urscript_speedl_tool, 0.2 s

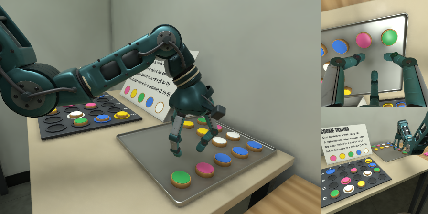R 75 238 409, -1 100 0, -100 -1 10, 53, tips 0 -34 152, 30 17 152, -30 18 152. Base. Camera 296, 2 33 94, 100 -5 0

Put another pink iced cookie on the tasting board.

speedl(in_tool([0.061, -0.132, 0.027, -0.02, 0.03, 0.27]), a=5)
rq_move(164)
set_thumb([0.000, 0.000, 0.000])
set_index([0.000, 0.000, 0.000])
set_middle([0.000, 0.000, 0.000])
set_base([0.000, 0.000, 0.00])
